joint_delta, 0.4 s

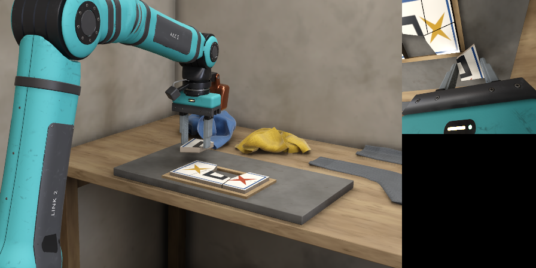R joints -16 10 96 0 73 3, 726 195 74, 0 0 -100, -22 98 0, 51. Camera -461 -848 532, 73 63 -27, 66 -75 2

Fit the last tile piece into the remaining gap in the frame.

R542473527497502922490
